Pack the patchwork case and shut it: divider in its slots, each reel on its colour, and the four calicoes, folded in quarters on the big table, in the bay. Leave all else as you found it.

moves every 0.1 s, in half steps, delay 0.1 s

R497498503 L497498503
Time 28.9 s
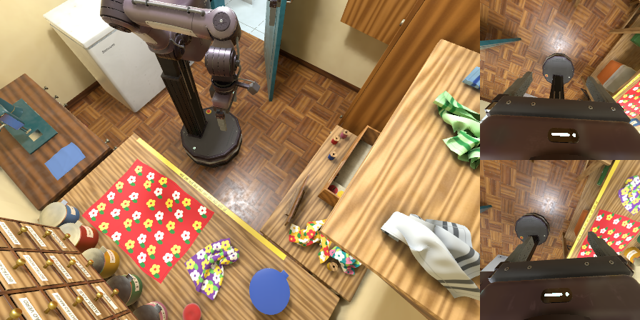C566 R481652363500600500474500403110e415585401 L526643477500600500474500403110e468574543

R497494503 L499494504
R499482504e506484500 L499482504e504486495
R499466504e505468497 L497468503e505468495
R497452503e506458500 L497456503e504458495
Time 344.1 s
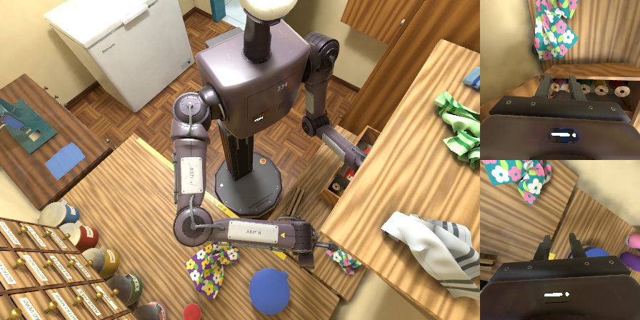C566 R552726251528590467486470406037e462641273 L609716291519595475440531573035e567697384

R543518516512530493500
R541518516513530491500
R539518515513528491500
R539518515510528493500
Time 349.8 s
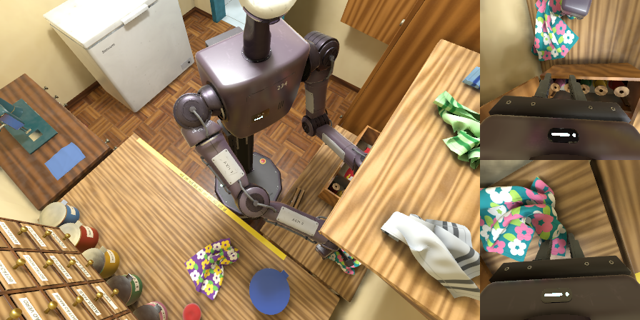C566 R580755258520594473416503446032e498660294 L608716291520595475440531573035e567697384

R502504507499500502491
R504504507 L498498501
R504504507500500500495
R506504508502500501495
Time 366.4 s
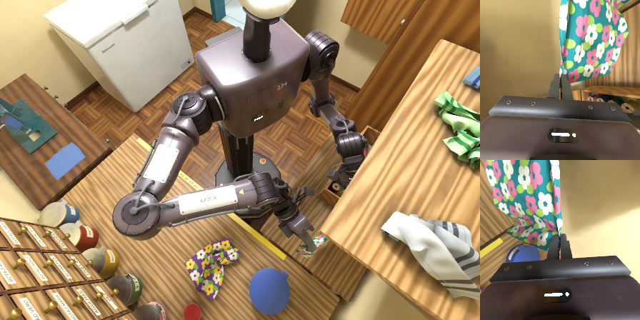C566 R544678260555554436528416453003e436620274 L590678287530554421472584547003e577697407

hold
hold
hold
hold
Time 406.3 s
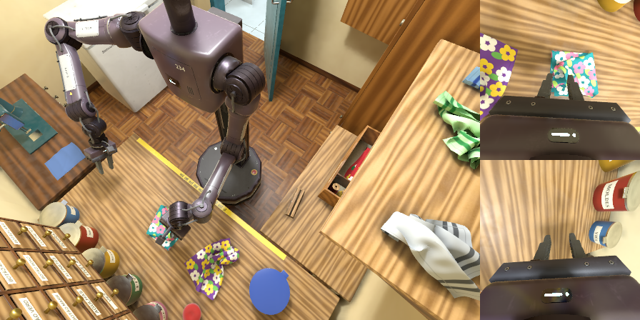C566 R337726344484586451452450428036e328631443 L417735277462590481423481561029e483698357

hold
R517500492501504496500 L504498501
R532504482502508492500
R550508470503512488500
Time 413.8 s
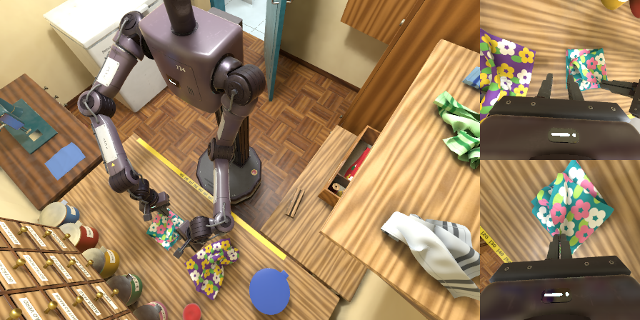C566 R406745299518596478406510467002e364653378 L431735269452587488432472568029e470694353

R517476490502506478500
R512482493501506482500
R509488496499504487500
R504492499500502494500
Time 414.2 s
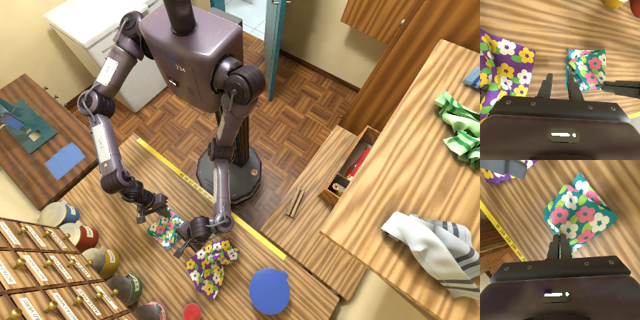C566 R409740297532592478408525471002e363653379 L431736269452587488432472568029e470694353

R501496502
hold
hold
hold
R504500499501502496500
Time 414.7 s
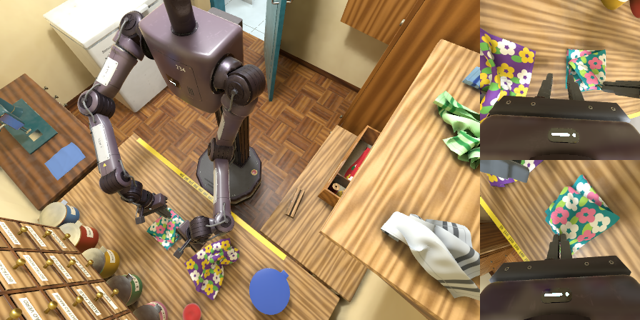C566 R409740296533592478408526472002e363654379 L431735269452587488432472568029e470694353

R508502494501504490500
R513504485502506484500
R518506480503508482500
R518508480503508482500
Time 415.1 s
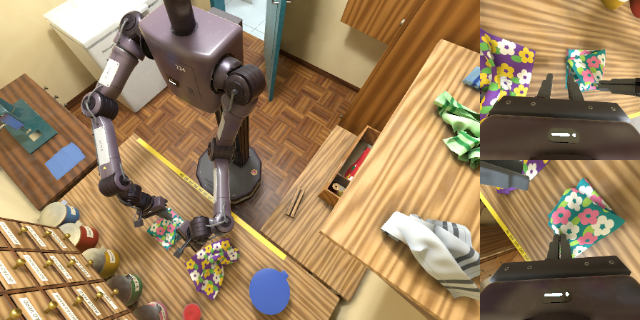C566 R411741293540589478410535475002e365655378 L431735269452587488432472568029e470694353

R518512482503508482500
R512512487
R506512493499502496500
R502510499499500498500
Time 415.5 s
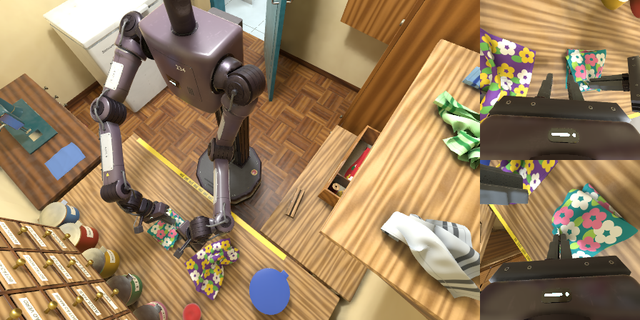C566 R415744289548585478412544480002e373657375 L431735269452587488432472568029e470694353

R499506502
hold
R501498504
hold
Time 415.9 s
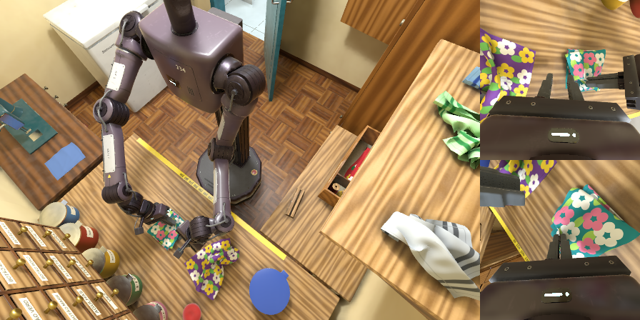C566 R415745288549584478413545480002e376657374 L431735269452587488432472568029e470694353

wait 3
R500498506
R500498508
hold
hold
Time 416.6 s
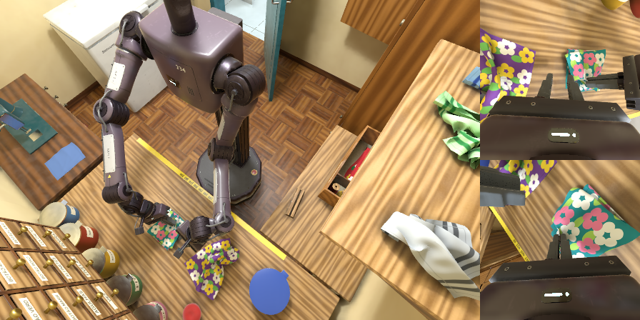C566 R415745289548585478413545480002e375657374 L431735269452587488432472568029e470694353

hold
hold
R499500504
R496504505499502502500
R496508505500502506500
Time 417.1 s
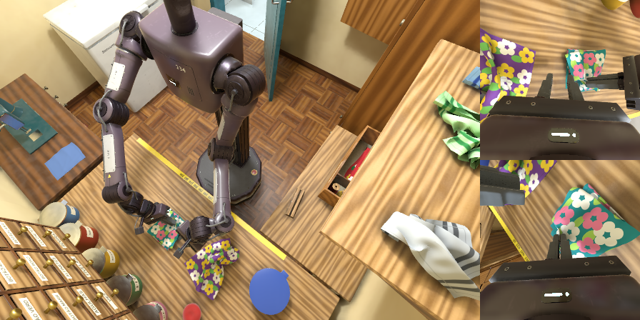C566 R415746289548585478413545480002e376657374 L431735269452587488432472568029e470694353

R493512504499502510500
R491512504500504515500
R486514504500506521500
R485514502500508523500
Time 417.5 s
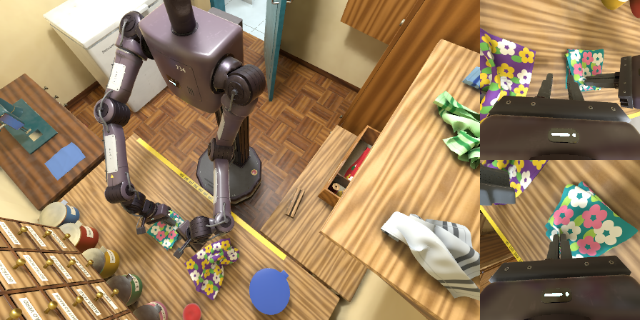C566 R413749289541588477409538482002e376658374 L431735269452587488432472568029e470694353

R485512502499508525500
R488508505501506525500
R493506504502506523500
R497506503500506521500
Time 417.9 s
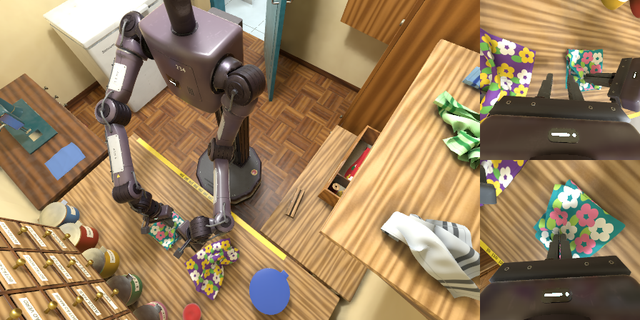C566 R410752288523594475403521487002e377657373 L431735269452587488432472568029e470694353

R497504503499506518500
R499500504499504512500
R498500506500502508500
hold
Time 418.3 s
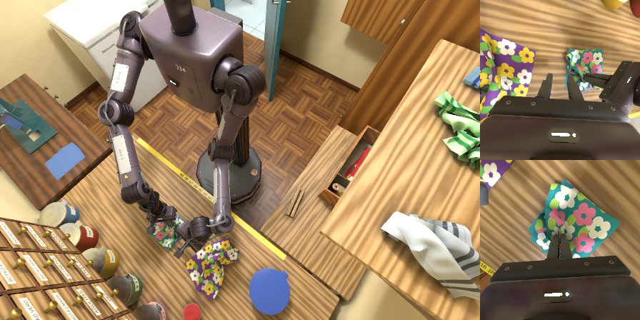C566 R410753288511596475401508490002e380657372 L431735269452587488432472568029e470694353

hold
hold
R501498502499500502500
R505498504
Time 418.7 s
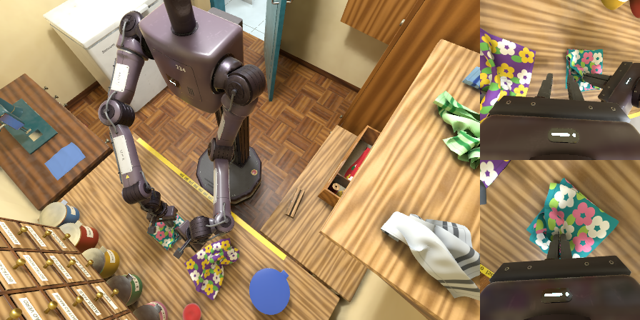C566 R410753288508596475401506491002e381657371 L431735269452587488432472568029e470694353

R509498505499498502500
R513500506499498502500
R515500506499498502500
R513498506499498504500
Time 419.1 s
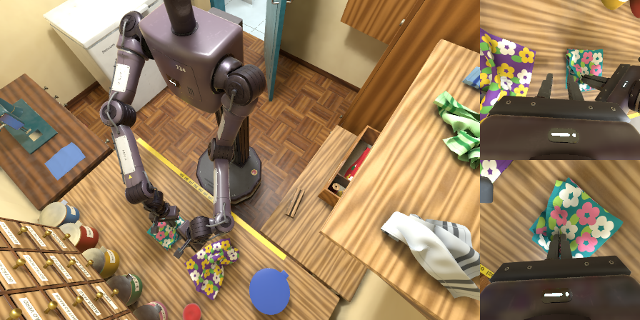C566 R412753289506597475401504490002e382657371 L431735269452587488432472568029e470694353

R511498505
R511498505501498502510
R511498505501498502507
R511498505499500502513
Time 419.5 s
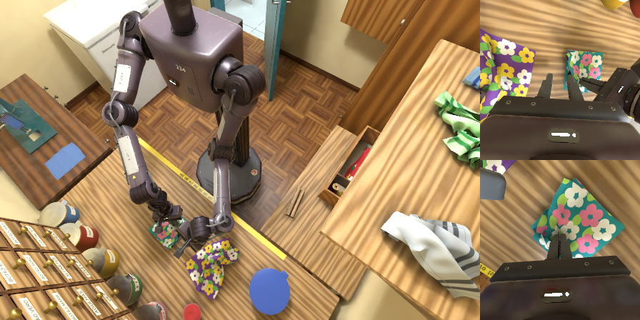C566 R415753289505597475401502488002e384657370 L431735269452587488432472568029e470694353

R509500505
R509498505498500499520
R509498505
R509498505500500500507
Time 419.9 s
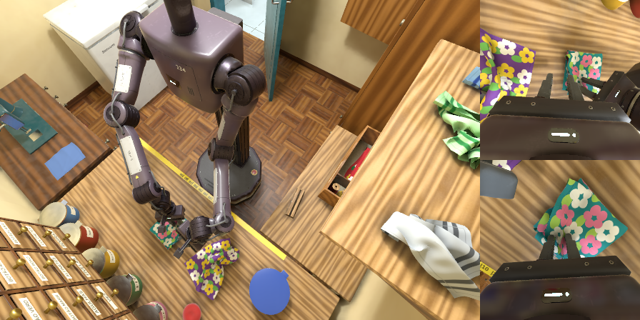C566 R417754289504597474401501489022e385658370 L431735269452587488432472568029e470694353

R509498505
R509498505500500500507
R507500504
R505500505
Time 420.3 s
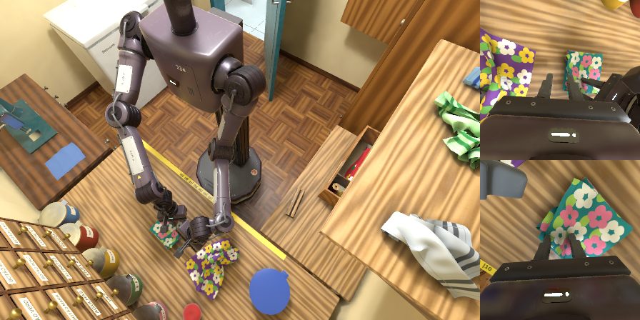C566 R419754289504597475401501489036e387658370 L431735269452587488432472568029e470694353

R503498505
R501496504
R501490504
R499482504e497486495
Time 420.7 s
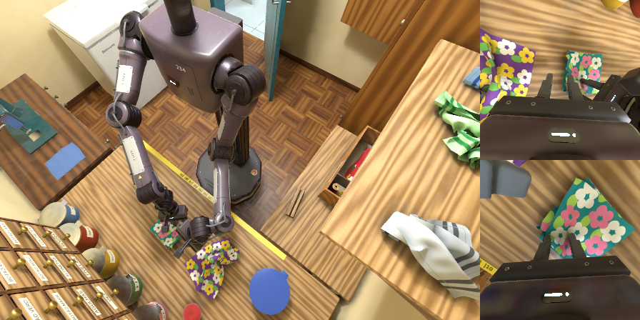C566 R420754289504597475401501489036e387658370 L431735269452587488432472568029e470694353

R499470504
R496462505
R486460513498496499500
R474462520498492501500
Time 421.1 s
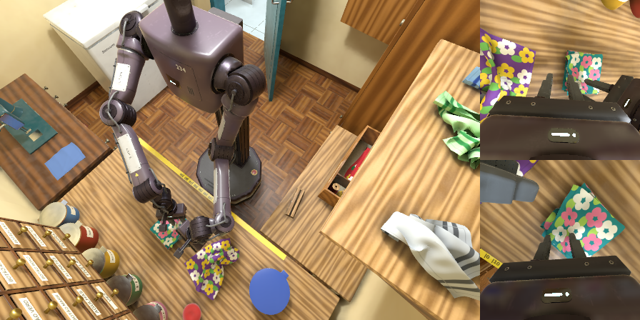C566 R419747290504597474401501488036e384655370 L431735269452587489432472568029e470694353

R466464526496490501500
R460466530494488500500
R461472528496488499500
R468476524498490499500
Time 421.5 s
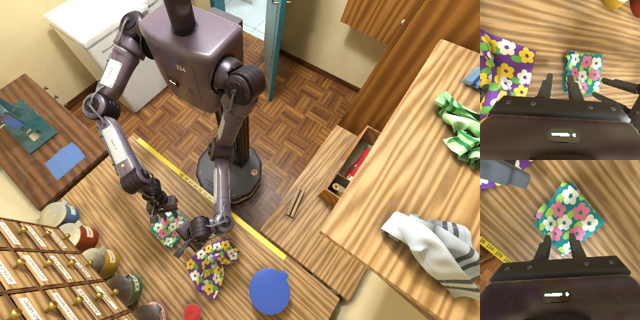C566 R411740295506596471402500480036e370652374 L431735269452587488432472568029e470694353

R481484517498494501500
R488488511498496501500
R494492507
hold
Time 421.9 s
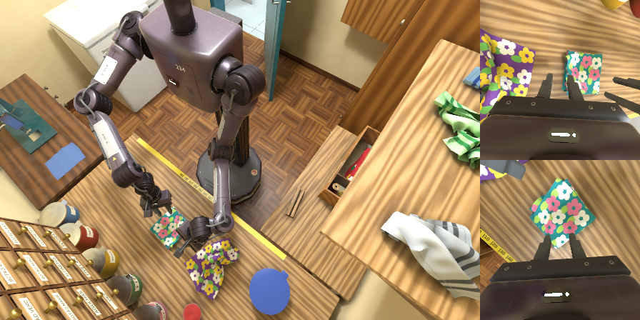C566 R407736298507595470403499476036e362650378 L431735269452587488432472568029e470694353

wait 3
R499500502
hold
hold
R499498502
hold
hold
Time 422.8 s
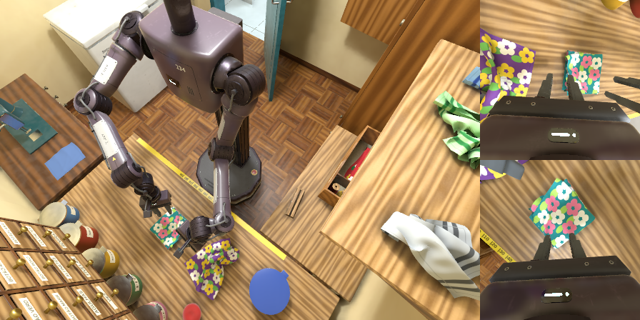C566 R407737298507595470403499476036e362650378 L431735269452587488432472568029e470694353

R488494511498496499500 L493498509499500498503
R477490523498492499500e473488515 L484500514495498495506
R464486533499486502500 L471500521494498492500
R453484543499482504500 L463502527492496492511
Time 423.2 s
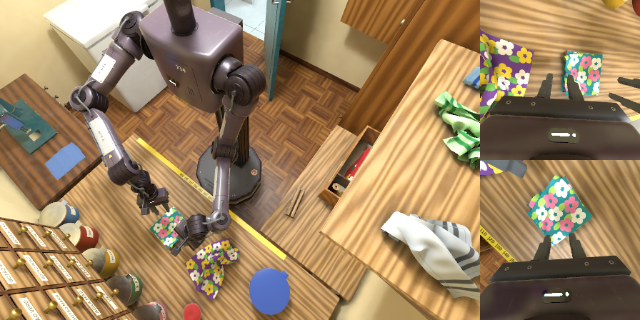C566 R404735300508595470404499471036e359649380 L428736271455588486431475568031e473695355

R443482548497480503500 L456504531491496489500
R437480553497476503500 L452504536491496487500
R435480554496476505500 L450506536491494487500
R435478552496476505500e451470557 L450510536491494487500
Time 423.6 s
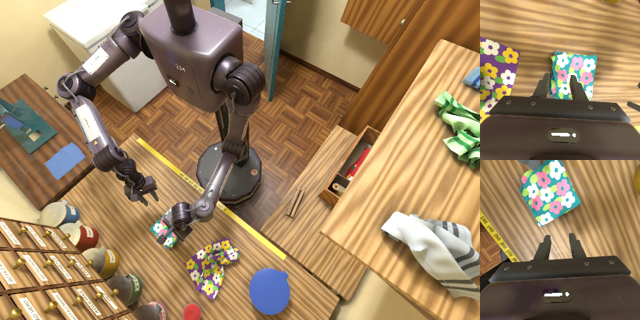C566 R391731311510595470410496456036e347645391 L418737277464591479427486566040e484698359

R437478553499476504500 L452514536491496489500
R437480555499476504500 L455516535491496489503
R439480555498476506500 L455516535491496487500
R439480555498478506500 L457516534491496487500
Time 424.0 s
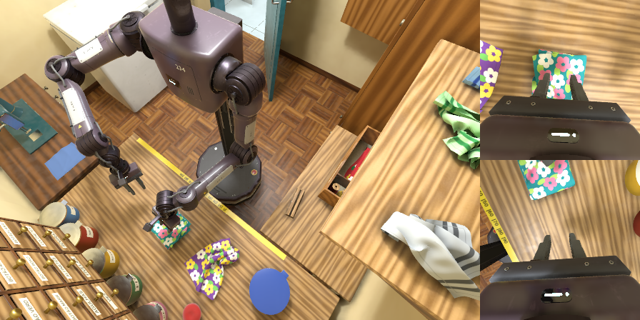C566 R376727323513595470420492440036e336639405 L408741285474592472423498564040e493698353

R440482558499480504500 L463516529491496489500
R441482560497482503500e478476569 L471516523492496492500
R443482561496484505500 L479518517495498495500
R445482561498484506500 L485520515
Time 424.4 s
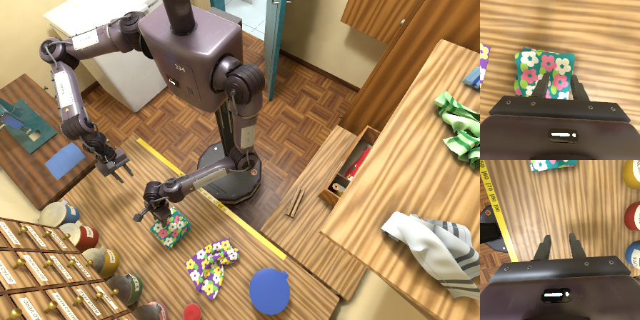C566 R362723335514594470431488429036e330634421 L399745290483592465421508561043e493695344

R445482561501484504500 L491524510
R446482559499486504500 L496524505
R452484553499486504500 L499522504
R461488543499488504500 L501516502
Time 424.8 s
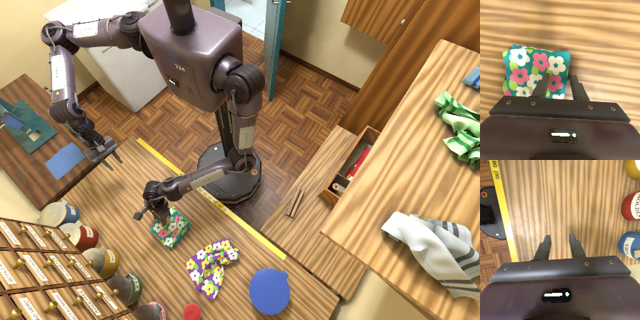C566 R350719349514594470440485422036e328631437 L397750292483592465421509561043e491694342

R472492532499492504500 L502510501
R483494522499494502500 L502508501
R493494510
hold
